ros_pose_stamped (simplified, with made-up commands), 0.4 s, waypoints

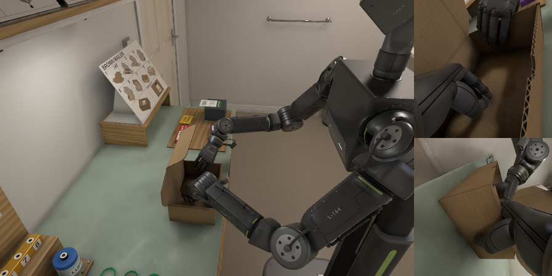R 540 -126 882, 49 15 -86, 1 98 17, 4, tips 14 30 103, 20 46 104, 4 48 105, -10 50 101, -22 52 92. L 540 5 865, -5 -15 -99, -70 71 -7, 0, tips 10 -34 100, 19 -39 104, 2 -39 104, -10 -42 102, -23 -44 92. Base. Camera 405 683 1599, 11 -82 -56, -99 -13 -1
right_pose: {position: {x: 0.5401, y: -0.1258, z: 0.8824}, orientation: {x: 0.028, y: 0.965, z: 0.082, w: 0.249}}
right_gripper: {position: 0.0040}
right_thumb: {thumb_x: 0.0140, thumb_y: 0.0304, thumb_z: 0.1033}
right_index: {index_x: 0.0196, index_y: 0.0462, index_z: 0.1041}
right_middle: {middle_x: 0.0039, middle_y: 0.0477, middle_z: 0.1046}
right_ring: {ring_x: -0.0104, ring_y: 0.0504, ring_z: 0.1013}
right_little: {little_x: -0.0225, little_y: 0.0519, little_z: 0.0916}
left_pose: {position: {x: 0.5398, y: 0.0046, z: 0.8653}, orientation: {x: 0.375, y: -0.924, z: 0.060, w: 0.051}}
left_gripper: {position: 0.0000}
left_thumb: {thumb_x: 0.0104, thumb_y: -0.0340, thumb_z: 0.1000}
left_index: {index_x: 0.0188, index_y: -0.0393, index_z: 0.1043}
left_middle: {middle_x: 0.0021, middle_y: -0.0394, middle_z: 0.1040}
left_ring: {ring_x: -0.0103, ring_y: -0.0417, ring_z: 0.1019}
left_little: {little_x: -0.0230, little_y: -0.0436, little_z: 0.0919}
base: {forward: 0.0000, left: 0.0000, turn_left: 0.000}

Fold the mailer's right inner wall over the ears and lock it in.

right_pose: {position: {x: 0.5522, y: -0.1262, z: 0.8834}, orientation: {x: 0.031, y: 0.964, z: 0.083, w: 0.251}}
right_gripper: {position: 0.0000}
right_thumb: {thumb_x: 0.0169, thumb_y: 0.0565, thumb_z: 0.0903}
right_index: {index_x: 0.0172, index_y: 0.0342, index_z: 0.0987}
right_middle: {middle_x: 0.0041, middle_y: 0.0374, middle_z: 0.0996}
right_ring: {ring_x: -0.0103, ring_y: 0.0481, ring_z: 0.1004}
right_little: {little_x: -0.0224, little_y: 0.0489, little_z: 0.0908}
left_pose: {position: {x: 0.5541, y: 0.0044, z: 0.8634}, orientation: {x: 0.376, y: -0.923, z: 0.060, w: 0.050}}
left_thumb: {thumb_x: 0.0107, thumb_y: -0.0341, thumb_z: 0.0997}
left_index: {index_x: 0.0188, index_y: -0.0381, index_z: 0.1041}
left_middle: {middle_x: 0.0005, middle_y: -0.0428, middle_z: 0.1066}
left_ring: {ring_x: -0.0103, ring_y: -0.0425, ring_z: 0.1020}
left_little: {little_x: -0.0231, little_y: -0.0444, little_z: 0.0918}
base: {forward: 0.0000, left: -0.0001, turn_left: 0.000}
